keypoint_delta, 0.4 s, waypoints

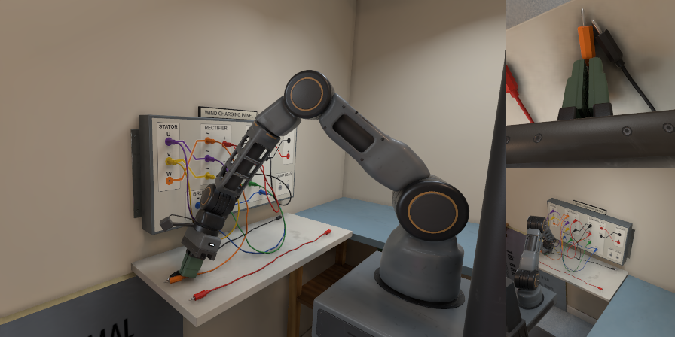R -150 358 652, -35 91 -24, -58 -1 81, 3. Base. Camera 378, 0 15 99, 100 -3 0

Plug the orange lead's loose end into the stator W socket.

R505498501500500501504500493 B500500500
